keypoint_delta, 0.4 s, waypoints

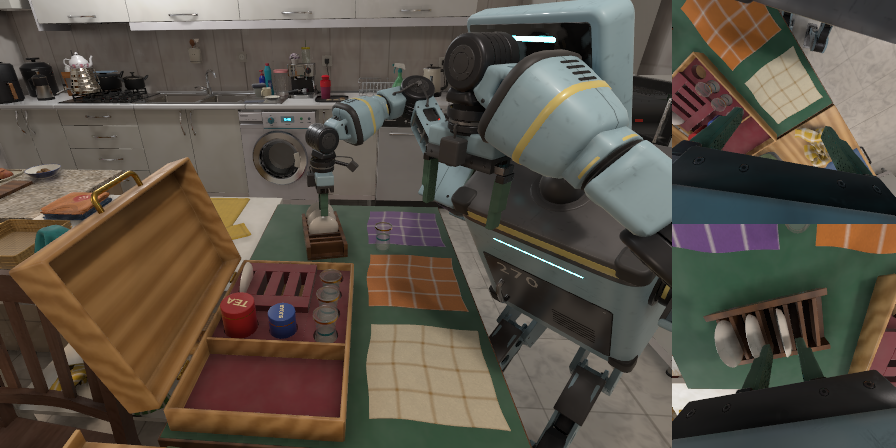R -43 466 988, -1 100 1, 16 1 -99, 33. L 188 249 531, 0 100 0, 59 0 -81, 110. Base. Camera 1386, -1 46 89, 100 1 0

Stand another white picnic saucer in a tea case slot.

R499552501 L500500500 B500500500
